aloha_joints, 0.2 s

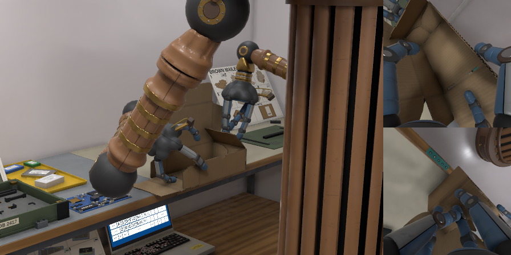R joints 46 51 -61 83 59 -105 -79, 734 -300 929, -5 23 -97, -22 95 24, 0, tips 0 26 161, 32 5 189, 0 31 189, -32 3 190. L joints 44 32 -76 97 61 -63 47, 684 -61 872, 22 -72 -66, -97 -25 -4, 151, tips 0 86 179, 85 0 179, 0 -85 179, -74 0 178. Torso joints 400. Base. Camera -886 923 1412, 82 -53 -23, -54 -84 1
[0.764, 0.551, -1.330, 1.685, 1.064, -1.096, 0.821, 0.77, 0.000, 0.086, 0.179, 0.085, 0.000, 0.179, 0.000, -0.085, 0.179, -0.074, 0.000, 0.178, 0.803, 0.887, -1.071, 1.457, 1.035, -1.827, -1.381, 0.00, 0.000, 0.026, 0.161, 0.032, 0.005, 0.189, 0.000, 0.031, 0.189, -0.032, 0.003, 0.190, 0.400, 0.000, 0.000, 0.000]

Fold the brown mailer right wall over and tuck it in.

[0.769, 0.533, -1.334, 1.656, 1.085, -1.077, 0.781, 0.70, 0.000, 0.084, 0.179, 0.085, 0.000, 0.179, 0.000, -0.081, 0.179, -0.131, 0.003, 0.163, 0.769, 0.876, -1.117, 1.522, 0.958, -1.839, -1.292, 0.00, 0.000, 0.028, 0.160, 0.032, 0.005, 0.189, -0.001, 0.031, 0.189, -0.032, 0.003, 0.190, 0.398, 0.000, 0.000, 0.001]
